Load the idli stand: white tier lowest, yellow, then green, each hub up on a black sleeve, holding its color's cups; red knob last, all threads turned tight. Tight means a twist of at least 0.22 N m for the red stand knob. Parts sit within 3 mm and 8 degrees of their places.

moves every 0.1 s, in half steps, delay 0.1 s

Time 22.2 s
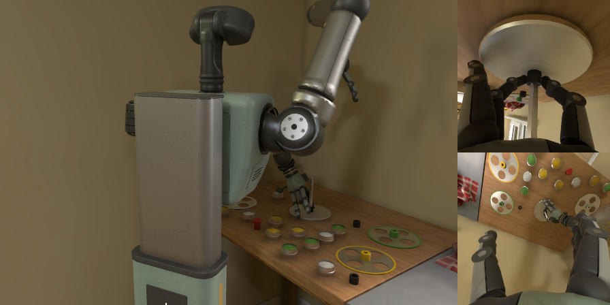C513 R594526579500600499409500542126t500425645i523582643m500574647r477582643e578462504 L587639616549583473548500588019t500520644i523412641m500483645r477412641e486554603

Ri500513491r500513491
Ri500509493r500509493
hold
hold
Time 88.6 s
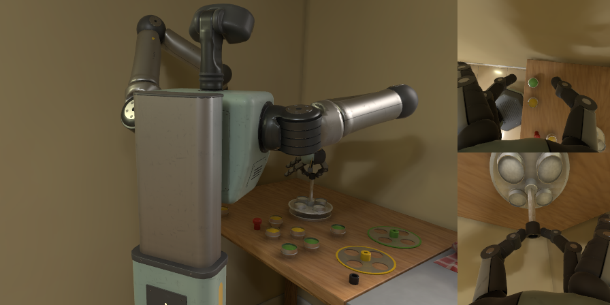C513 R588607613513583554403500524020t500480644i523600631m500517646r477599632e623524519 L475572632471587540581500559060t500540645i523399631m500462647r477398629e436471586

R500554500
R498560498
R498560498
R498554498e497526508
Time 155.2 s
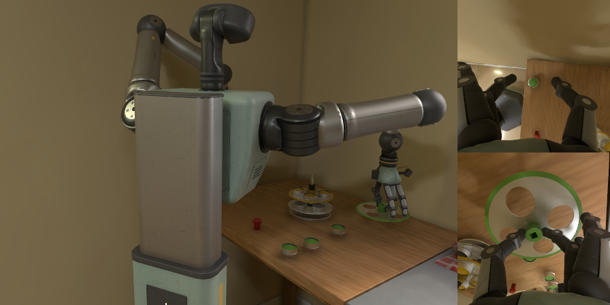C513 R640619569500600500527500404023t500479645i523581644m500520646r477581644e630525498 L475572632471587540581500559060t500540645i523399631m500462647r477398629e435471586

R425436548i500497501r500498501e475452553
R424436550500500500500e471450552
R423442548500502500500e466452556
R418450551500506500500e464460558
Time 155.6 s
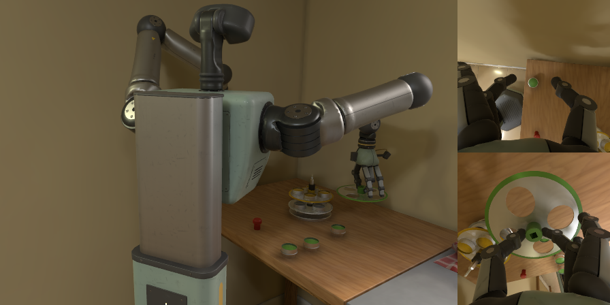C513 R624606580500600500527500404023t500479645i523578645m500520646r477579645e626515507 L475572632471587540581500559060t500540645i523399631m500462647r477398629e435471586

R414460553500512500500e459462561
R410466552500514500500e455466564
R408472550500514500500e455478562
R404482549500512500500e451482564
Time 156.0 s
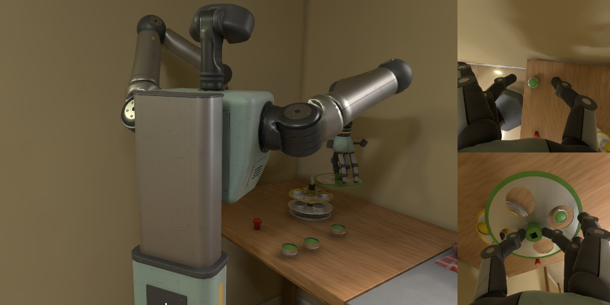C513 R603597593501600500517500401023t500479645i523578645m500520646r477579645e615505522 L475572632471587540581500559060t500540645i523399631m500462647r477398629e436471586

R404492549500508500500e445482565
R409496548500506500500e445490563
R418500541500506502500e452502556
R437502532
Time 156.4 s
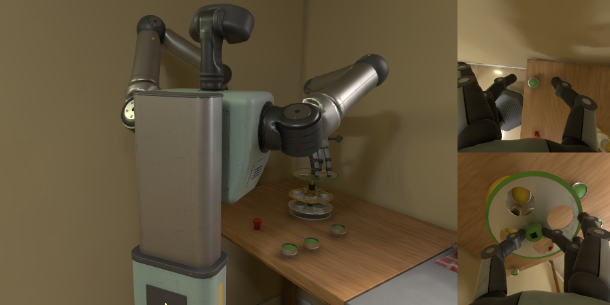C513 R583596604501600499511499401023t500479645i523578645m500520646r477579645e604503535 L475572632471587540581500559060t500540645i523399631m500462647r477398629e436471586

R461504519
R485500508
R496498499
hold
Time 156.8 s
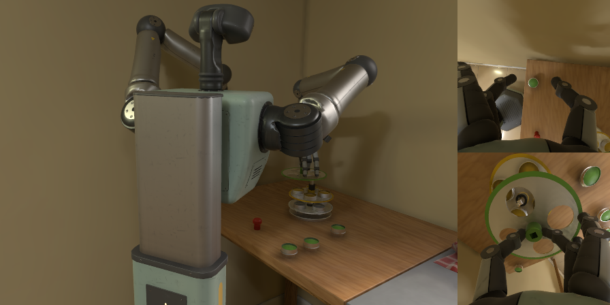C513 R578597607500600499511499401023t500479645i523578645m500520646r477579645e600503539 L475572632471587540581500559060t500540645i523399631m500462647r477398629e435471585

hold
hold
R508498503
R517498510
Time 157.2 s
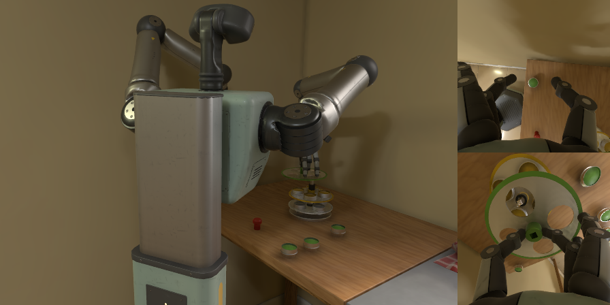C513 R579597607500600500511500401023t500479645i523578645m500520646r477579645e601504539 L475572632471587540581500559060t500540645i523399631m500462647r477398629e435471585

R528496518502502500500
R535496523
R535498523500502498500
R530502518
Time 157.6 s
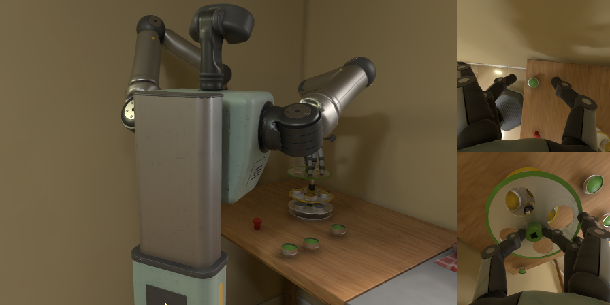C513 R586597612500600500510500400023t500479645i523578645m500520646r477579645e599505541 L475572632471587540581500559060t500540645i523399631m500462647r477398629e435471586

R517506510
R506510503
R500516498
R500520498
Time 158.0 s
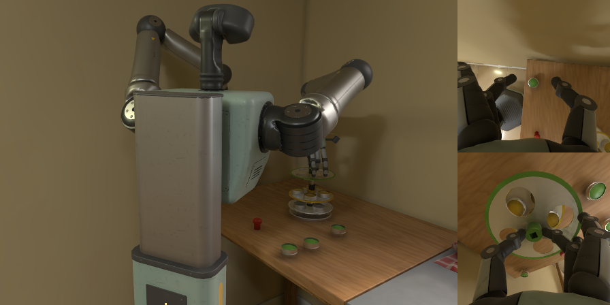C513 R589600614501600500510500400023t500479645i523578645m500520646r477579645e599507542 L475572632471587540581500559060t500540645i523399631m500462647r477398629e435471585

R500522498
R498520498
R498516498
R498510498
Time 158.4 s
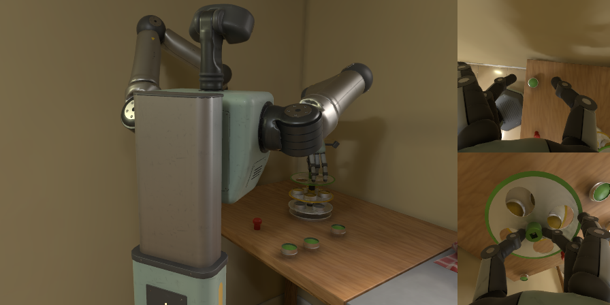C513 R589605614501600500510500400023t500479645i523578645m500520646r477579645e599509543 L475572632471587540581500559060t500540645i523399631m500462647r477398629e435471585

R498504498
hold
hold
hold
R501504496500496502500
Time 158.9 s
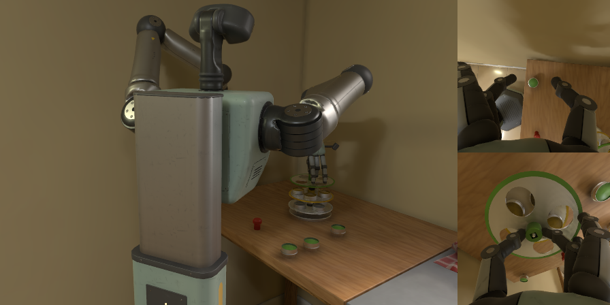C513 R588606614501600500510500400023t500479645i523578645m500520646r477579645e599510543 L475572632471587540581500559060t500540645i523399631m500462647r477398629e435471585

R501512496500492502500
R500514498
R498510498500498500500
hold
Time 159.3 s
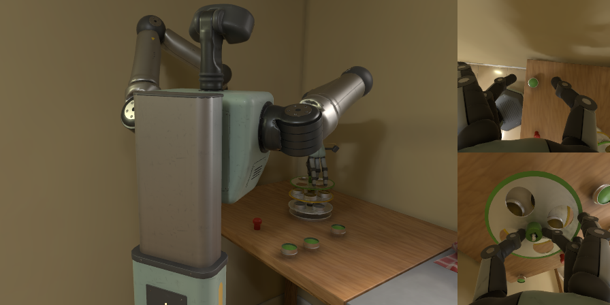C513 R589609614500600500513500401023t500479645i523578645m500520646r477579645e600511544 L475572632471587540581500559060t500540645i523399631m500462647r477398629e435471585

hold
hold
R500500498
R500502498
hold
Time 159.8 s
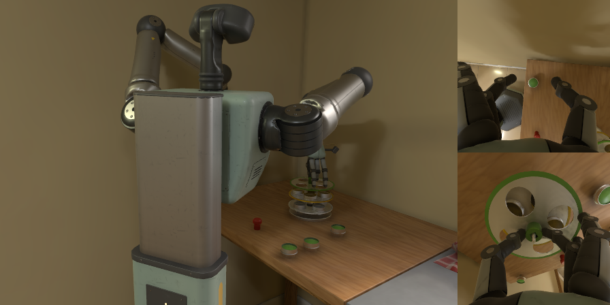C513 R589610614500600500513500401023t500479644i523578645m500520646r477579645e600512544 L475572632471587540581500559060t500540645i523399631m500462647r477398629e435471585

hold
R499500496t500506498m500489497
R498500498502498500500t500500501m500499500
Rt500499500m500501500
R501500496500500500500
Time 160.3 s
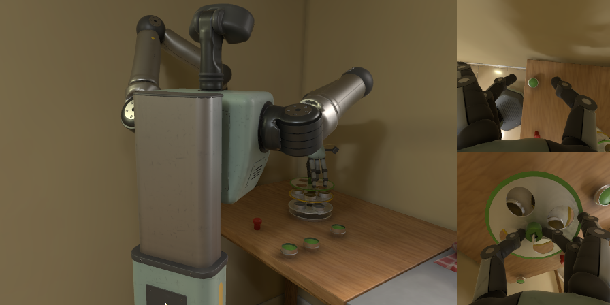C513 R589610614500600500514500401026t500478645i523578645m500521646r477579645e600512544 L475572632471587540581500559060t500540645i523399631m500462647r477398629e435471586

Rt500499500m500501500
R498496498
R498478498t500495500i500502499m500505500r500502499
R499460496t500490499i500512494m500508500r500512493
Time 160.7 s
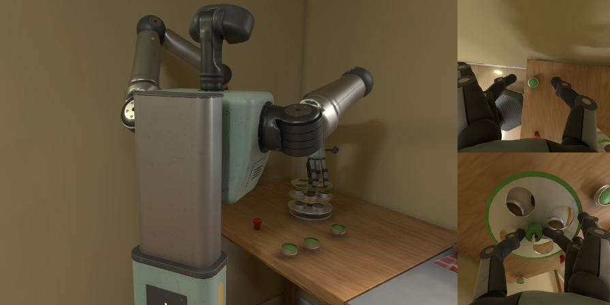C513 R589608614500600500514500401030t500476645i523578645m500523646r477579645e600511543 L475572632471587540581500559060t500540645i523399631m500462647r477398629e435471586

R496452485500500502500t500488499i500514492m500511500r500514492
R494454469499500504500t500488500i500516490m500512500r500514492
R490476438499498508500t500488500i500514490m500512500r500513491
R488500412498498514500t500488500i500511492m500512500r500510492e557496435
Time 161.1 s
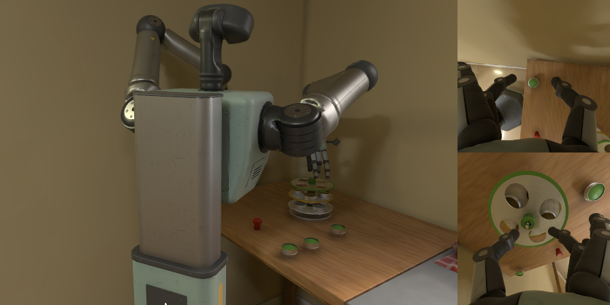C513 R588600610498600500514500401052t500464645i523593636m500534646r477594636e602507540 L475572632471587540581500559060t500540645i523399631m500462647r477398629e435471585

R486516397498498516500t500490500m500510500e562506428
R484522395498496514500t500493500
R482532399499492510500r500502498
R481542403497490508500i500501499
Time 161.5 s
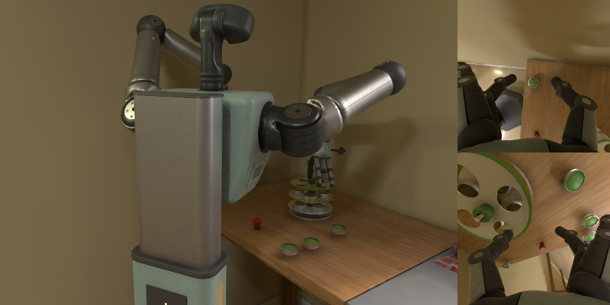C513 R584605585487599499518501402074t500454645i523602630m500545646r477602630e618509520 L475572632471587540581500559060t500540645i523399631m500462647r477398629e435471586

R481546404497488508500
R481548406497488506500
R481548406497492506500e529530450
R481550406497494508500e527530447
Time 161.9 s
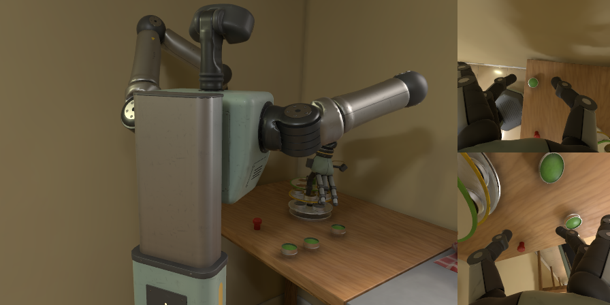C513 R580616565483598496525500403075t500453645i523603629m500546646r477602629e626516508 L475572632471587540581500559060t500540645i523399631m500462647r477398629e435471586

R479550406497496510500
R478550408497498510500e526556441
R480546412499498508500
R483542421499498506500
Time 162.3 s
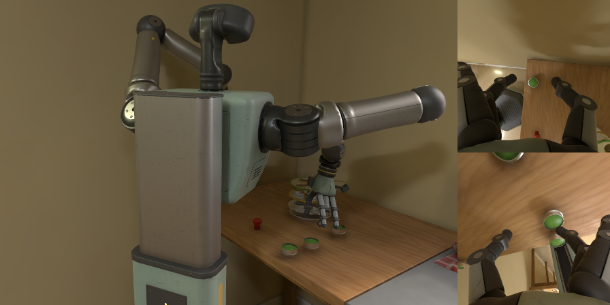C513 R576626547477597494527500404075t500453645i523603629m500546646r477602629e630523498 L475572632471587540581500559060t500540645i523399631m500462647r477398629e435471586

R486530440e512534457
R490518458e506534471
R495508479
R497502494
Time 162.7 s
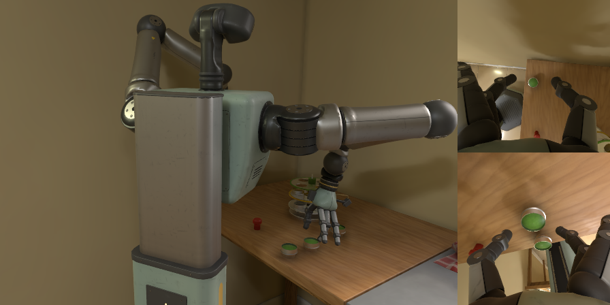C513 R573632535475597493528501404075t500453645i523603629m500546646r477602629e633532487 L475572632471587540581500559060t500540645i523399631m500462647r477398629e436471586

hold
hold
R498506502498502500500t500502500m500498500
R498514502t500505500m500495500
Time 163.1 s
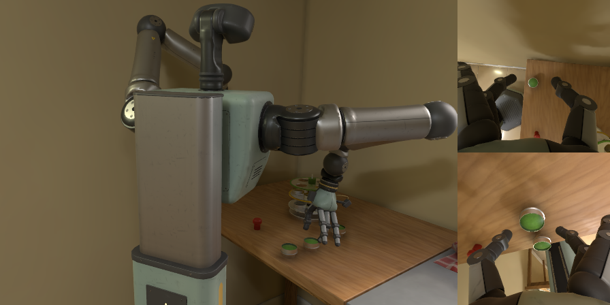C513 R573632535475597493527500404075t500453645i523603629m500546646r477602629e633533488 L475572632471587540581500559060t500540645i523399631m500462647r477398629e436471586

R496526501t500509500m500491500
R496532501500500502500t500511500m500489500
R498526500t500512500m500488500
R498516500t500507500m500493500
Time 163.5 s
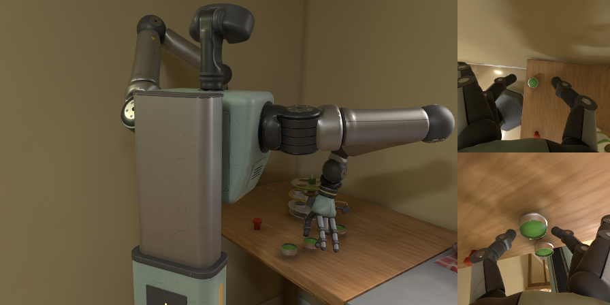C513 R573638536474596492527500404057t500461645i523603629m500536647r477602629e633535490 L475572632471587540581500559060t500540645i523399631m500462647r477398629e436471586

Ri500499501m500494499r500499501
Rt500501500i500500501m500499500r500501500
Rm500499500
Rt500506499i500498502m500493499r500498502
